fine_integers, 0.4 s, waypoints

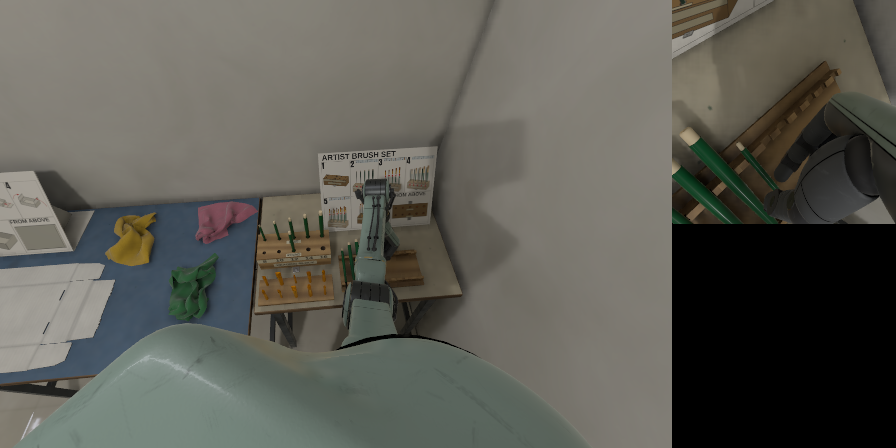R 523 259 824, -61 5 -79, 62 -59 -52, 3, tips 19 40 149, 21 72 150, 8 53 90, -13 49 80. Base. Head 40 54. Camera 86 47 1677, 45 37 -81, 64 -77 0
52287,25872,82441,-24130,-11898,7869,318,1946,4021,14910,2135,7204,15005,832,5293,8990,-1324,4872,7962,0,0,0,6918,9511

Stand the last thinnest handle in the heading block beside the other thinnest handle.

52993,25455,81738,-24216,-11873,8265,284,1941,4038,14907,2081,7224,15058,832,5292,8993,-1328,4893,7923,11,-4,-4,6895,9512
